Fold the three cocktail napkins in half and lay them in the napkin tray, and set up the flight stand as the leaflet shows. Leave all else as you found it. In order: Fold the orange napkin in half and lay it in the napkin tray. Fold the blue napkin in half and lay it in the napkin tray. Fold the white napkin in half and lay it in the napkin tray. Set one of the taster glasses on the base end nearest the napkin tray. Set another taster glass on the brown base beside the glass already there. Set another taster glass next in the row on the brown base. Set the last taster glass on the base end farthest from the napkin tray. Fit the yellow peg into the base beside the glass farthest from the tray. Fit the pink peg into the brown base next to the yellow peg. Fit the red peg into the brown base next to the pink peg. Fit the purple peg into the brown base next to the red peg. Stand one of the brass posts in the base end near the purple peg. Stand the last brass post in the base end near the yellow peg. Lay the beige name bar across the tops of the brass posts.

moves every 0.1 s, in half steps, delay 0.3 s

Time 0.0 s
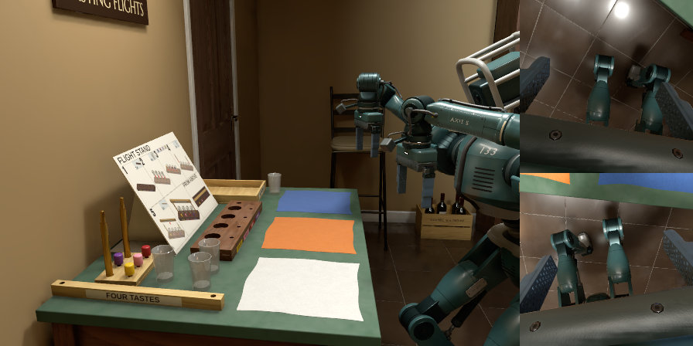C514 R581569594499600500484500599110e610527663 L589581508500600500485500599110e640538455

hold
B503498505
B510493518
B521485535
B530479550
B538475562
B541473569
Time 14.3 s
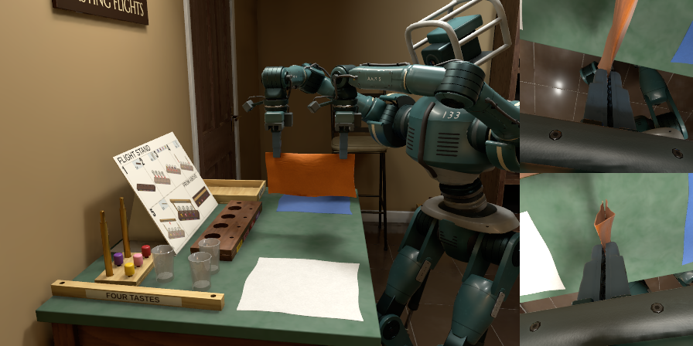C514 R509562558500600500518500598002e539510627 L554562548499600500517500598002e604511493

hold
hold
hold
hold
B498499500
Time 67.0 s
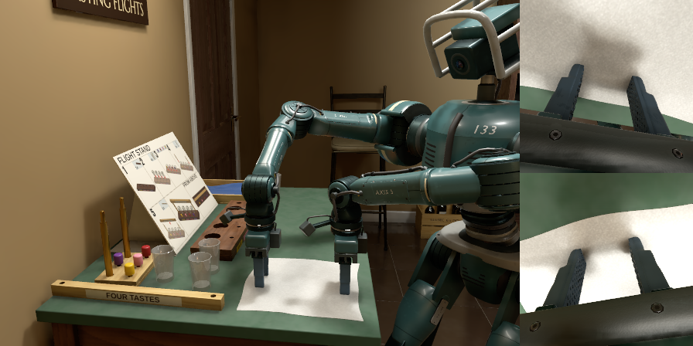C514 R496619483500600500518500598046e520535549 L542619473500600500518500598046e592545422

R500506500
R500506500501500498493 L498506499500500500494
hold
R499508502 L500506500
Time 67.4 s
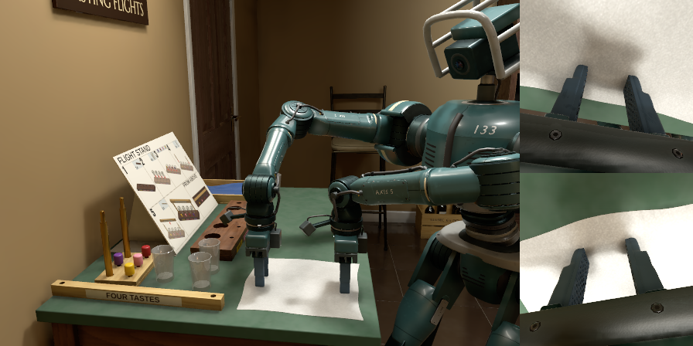C514 R496619483499600500518501598039e520535549 L542619473500600499518501598039e592545422

hold
R499508502500500500495 L500506500503500499494
hold
L500508500500500500500
hold
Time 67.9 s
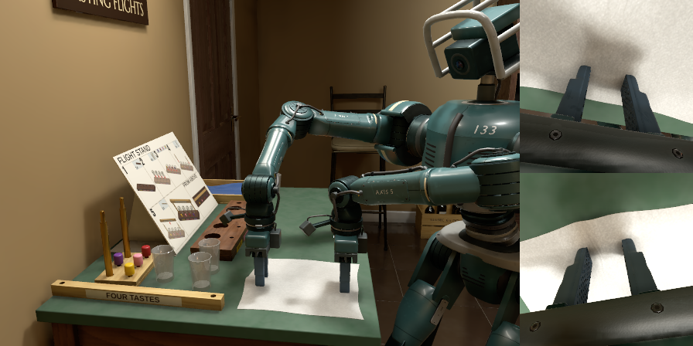C514 R496619482500600500518500598033e520535548 L542619473500600499518501598033e592545422

R500506500501500498493 L500506500500500500494
hold
R500508500
hold
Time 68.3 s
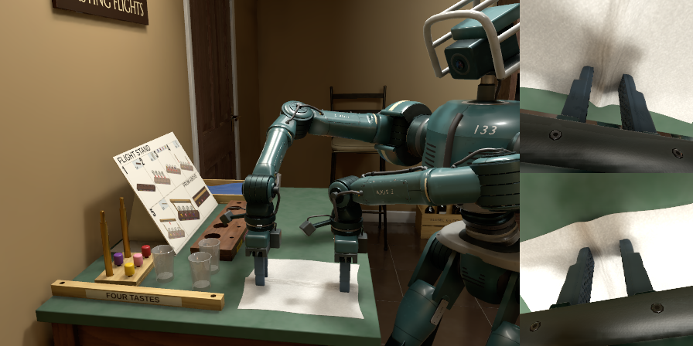C514 R496619483499600500518501598028e520535549 L542619473499600499518501598028e592545422

R499508502500500500494 L500508500501502498494
hold
hold
L500506500
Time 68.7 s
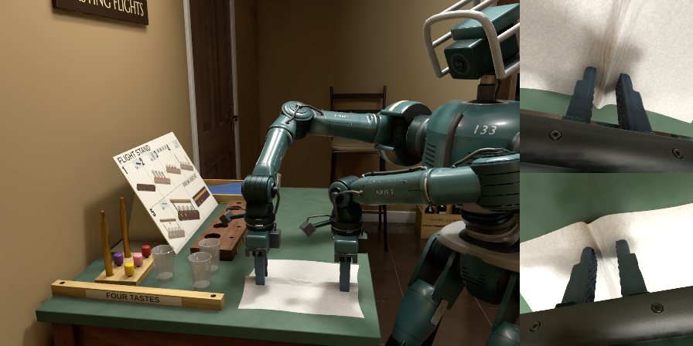C514 R496619482499600500518501598016e520535548 L542619473500600500519500598017e592545422

R499508502501500498494 L502506501500500500493
hold
hold
hold
R501506503500500500497 L500506500501500498497
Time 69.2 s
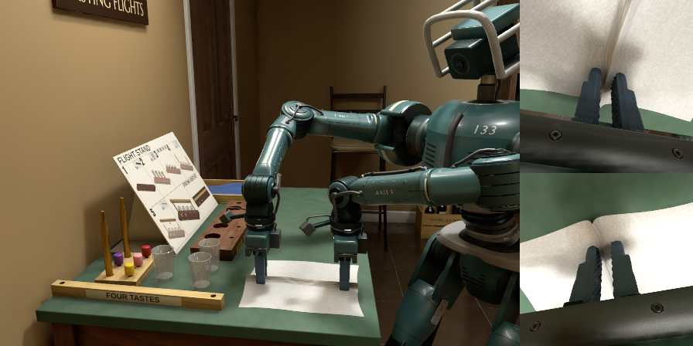C514 R496619482499600500518500598011e520535548 L542619473500600499519501598010e592545422

hold
R499508502 L500508500500500500504
hold
R499508502501500498495 L500506500500500500495
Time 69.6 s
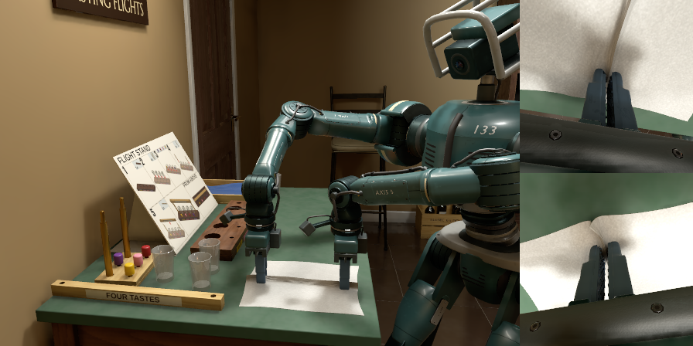C514 R496619482499600499518501598006e520535549 L542619473500600500519500598004e592545422

hold
hold
hold
L500508500
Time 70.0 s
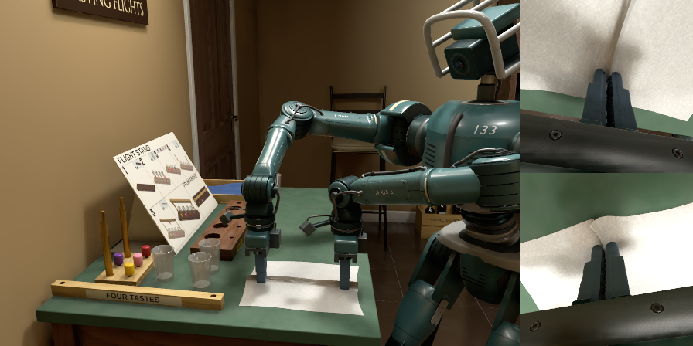C514 R496619482500600499518501598002e520535548 L542619473500600500519501598002e592545422

hold
L500506500
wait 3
R501488503 L500486500
R501466503 L500464500
R500448500 L500448500
R503446499 L502446501
R500448500 L500448500
R500448500 L498450499
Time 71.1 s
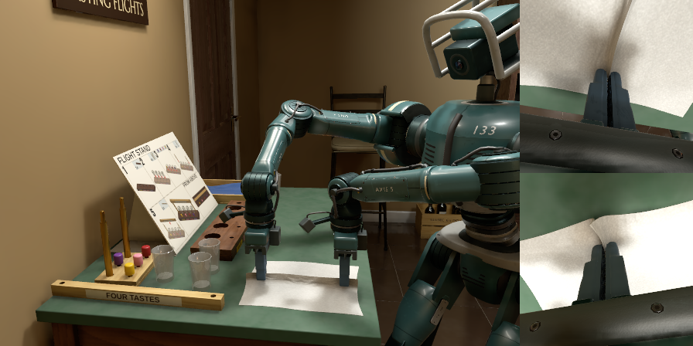C514 R496616483500600500518500598002e520533549 L542616473500600500519500598002e593543421

R500448500 L498450499e504470500
R500448500 L500448500e503470502
R502450501 L500448500e503474502
R502448501 L500450500e503476502
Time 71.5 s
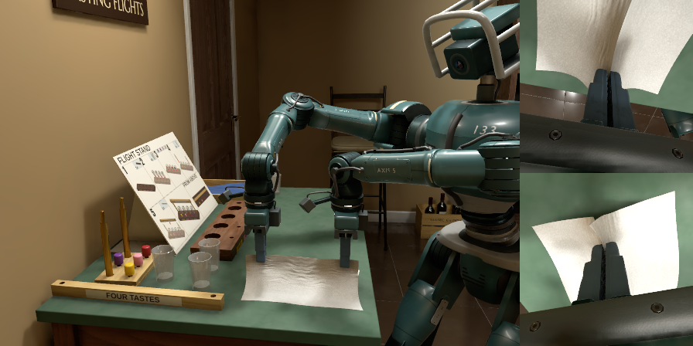C514 R496605483500600500518500598002e521528551 L542605473500600500519501598002e593538421

R502450501 L498448499e505472503
R500448500 L500448500
R501442498 L500440500
R500432500e512468500 L500434500
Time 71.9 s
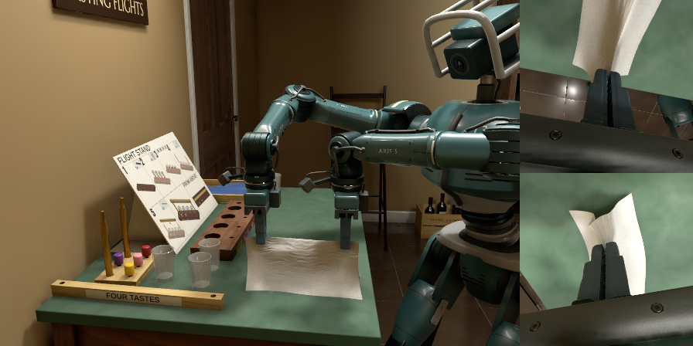C514 R497594483500600500519500598002e522523553 L542594473500600500519500598002e594532421

R500428500500498500500e513466499 L500430500501500498500
R500428500 L500430500
R500430500 L500430500
R500434500 L500434500
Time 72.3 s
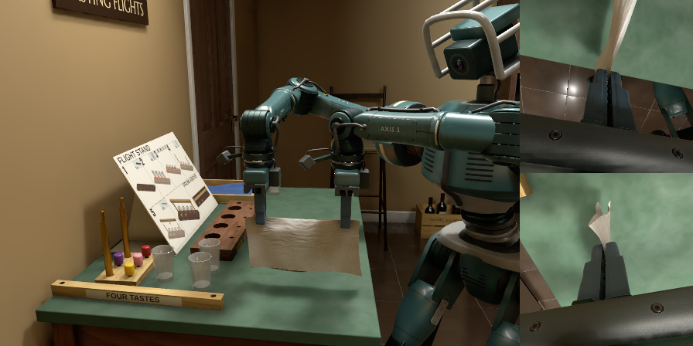C514 R497581483500600500519500598002e524518553 L541581473499600500519500598002e596526422

R500458500 L500458500
L500484500
L500500500
hold
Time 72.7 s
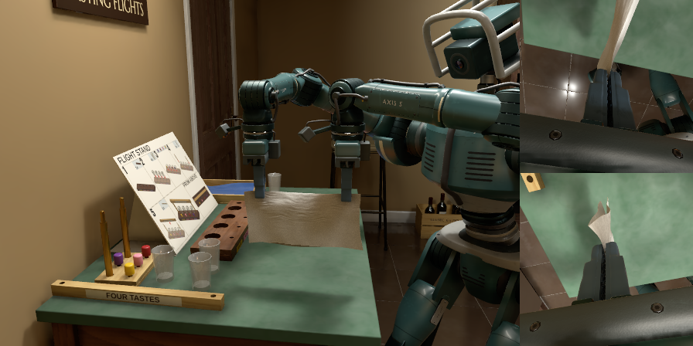C514 R497567483500600500518500598002e527513553 L541567473500600500519500598002e597520424

hold
hold
hold
R500500500 B499499500
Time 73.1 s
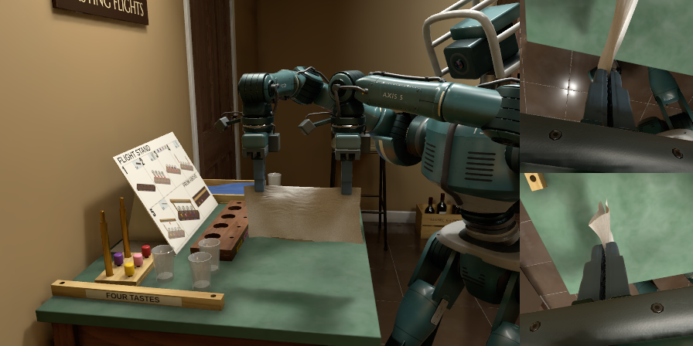C514 R497565483500600500518500598002e527512552 L542564473500600500519500598002e597519424

B496497500
B492494500
B488490501
B484486501
B480483501
B476480501
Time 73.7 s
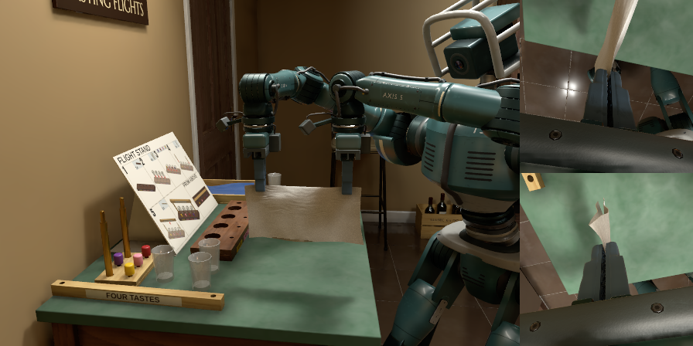C514 R497565485500600500518500598002e528512556 L542565475500600500519500598002e598519427

B472477501
B469474501
B466472501
B463469502
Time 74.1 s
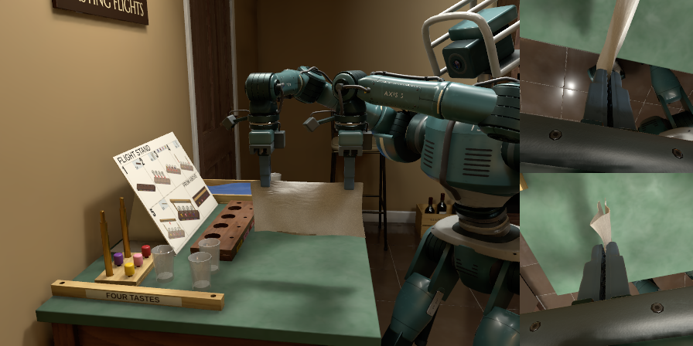C514 R500565494500600500518500598002e531512564 L545565484500600500518500598002e601519436

B460467502
B458465502
B456464501
B454462502
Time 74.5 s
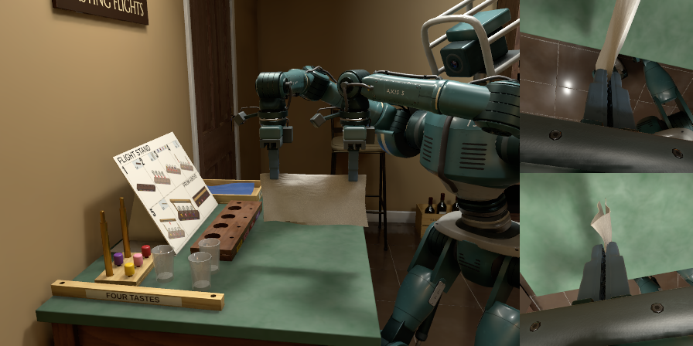C514 R506565511500600500517500599002e536512581 L551565501500600500518500598002e607519453

B453460502
B452459502
B451459502
B450459502
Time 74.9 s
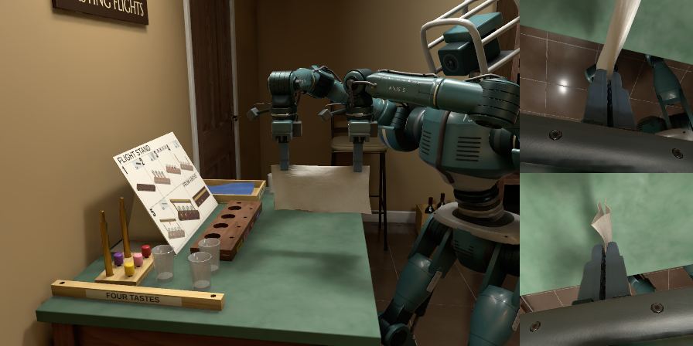C514 R514565533500600500517500599002e543512603 L559565523500600500517500598002e615519475

B450459502
B451460502
B452460502
B453461502
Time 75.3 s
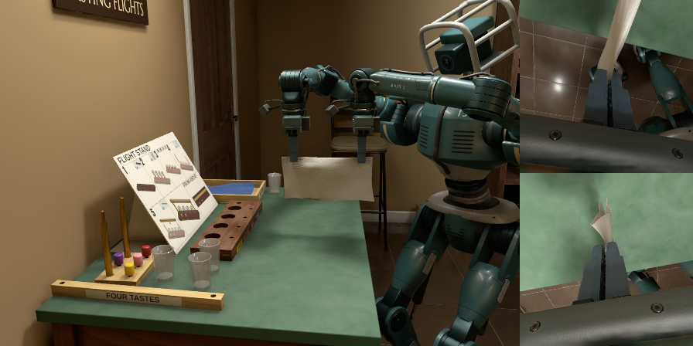C514 R523565560500600500516500599002e553512634 L568565551500600500517500599002e625519507

B455462502
B456464502
B458465502
B461467501
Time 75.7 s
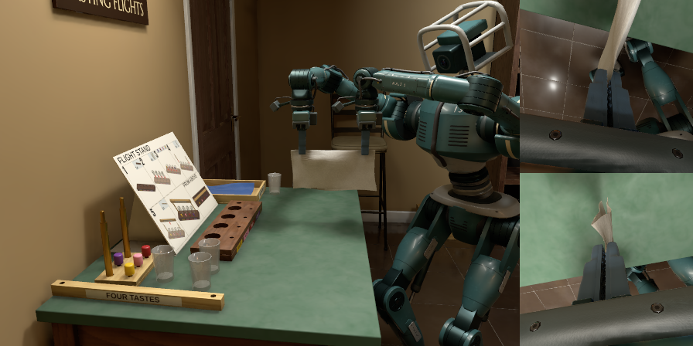C514 R530565582500600500516500599002e558512652 L575565572500600500516500599002e631519525

B464470501
B467473501
B470475502
B473477501
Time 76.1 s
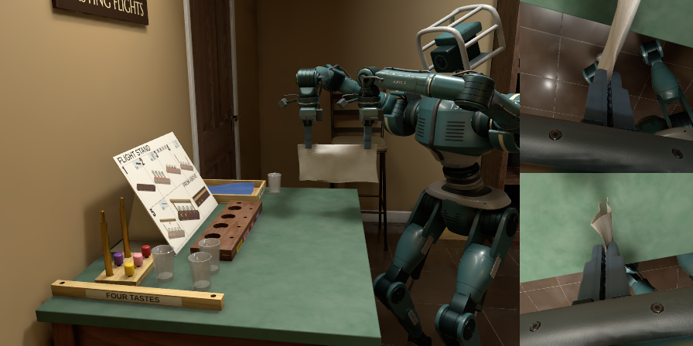C514 R537565603500600500515500599002e565512673 L582564594500600500516500599002e638519547

B477480501
B481484501
B485488501
B489491500
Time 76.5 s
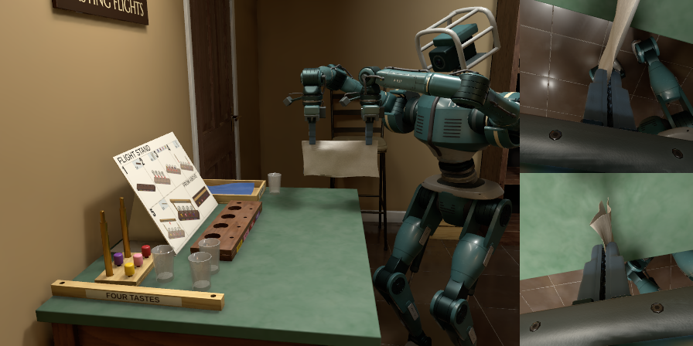C514 R541565619500600500515500599002e569512689 L587565610500600500515500599002e643519563

B493494500
hold
B499498501
B500495501
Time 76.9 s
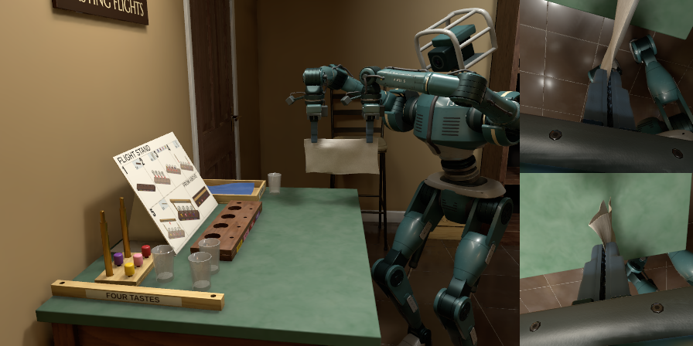C514 R544565627500600500515500599002e572512697 L589565618500600500515500599002e646519571

B499490501
B499486502
B499483503
B499479503
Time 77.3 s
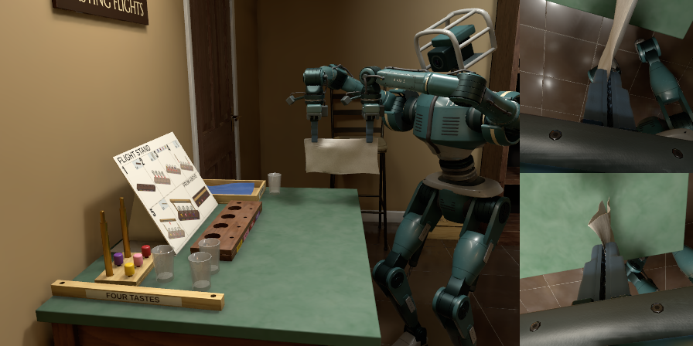C514 R544565628500600500514500599002e572512699 L589565619500600500515500599002e646519573

B498475503
B498472504
B498470505
B498467505
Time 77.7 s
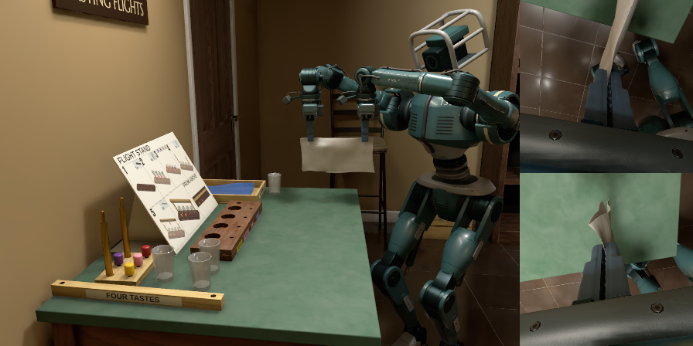C514 R540565634500600500514500599002e566512706 L585565625500600500514500599002e642519581

B498465506
B498463506
B498462506
B497461506
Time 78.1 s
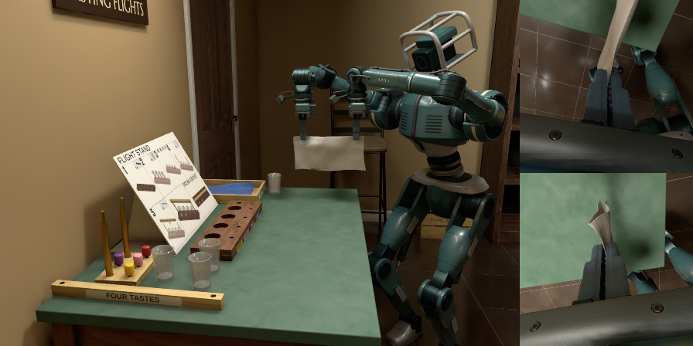C514 R535565642500600500512500599002e561512713 L580565634500600500513500599002e638519589

B497460506
B497460506
B498460506
B498460506
